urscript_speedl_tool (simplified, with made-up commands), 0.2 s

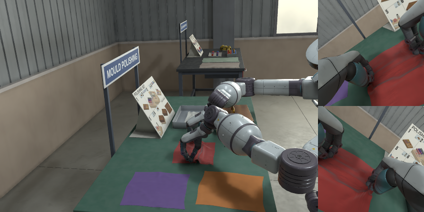R 157 711 1534, 0 100 0, -98 0 20, 0, tips 18 52 153, 32 59 154, 6 59 154. L 116 713 1347, 0 100 1, 98 1 -21, 0, tips 23 -60 151, 30 -74 152, 6 -60 154. Base. Camera 733, -2 31 95, 100 6 0

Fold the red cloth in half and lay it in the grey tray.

right: speedl(in_tool([0.000, 0.000, 0.000, 0.00, 0.00, 0.00]), a=5)
right: rq_move(254)
right: set_thumb([0.000, 0.000, 0.000])
right: set_index([-0.001, -0.007, 0.000])
right: set_middle([0.000, 0.000, 0.000])
left: speedl(in_tool([0.000, 0.000, 0.000, 0.00, 0.00, 0.00]), a=5)
left: rq_move(255)
left: set_thumb([0.000, 0.003, 0.005])
left: set_index([0.000, 0.000, 0.000])
left: set_middle([0.000, 0.000, 0.000])
set_base([0.000, 0.000, 0.00])
